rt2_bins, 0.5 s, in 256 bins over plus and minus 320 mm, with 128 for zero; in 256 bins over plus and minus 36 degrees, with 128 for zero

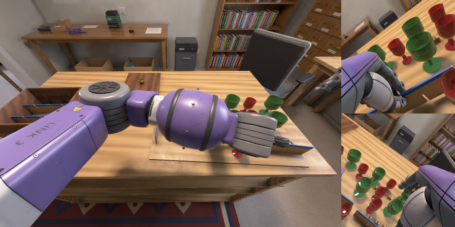R 345 -340 290, 0 0 -100, 100 0 0, 96, tips 15 -12 123, 21 106 124, 4 106 125, -13 107 122. L 418 -164 75, 6 0 -100, -100 1 -6, 0, tips 15 -39 124, 25 -52 126, 7 -53 126, -10 -38 61. Base. Head 0 48. Camera 176 0 458, 67 0 -74, 0 -100 0

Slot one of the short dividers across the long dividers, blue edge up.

0 128 128 128 128 128 128 0 128 128 128 128 128 128 128 128 128 128 128 128 129 133 169 128 128 133 255 128 128 128 128 128 128 128 128 128 128 128 128 128 128 128 128 128
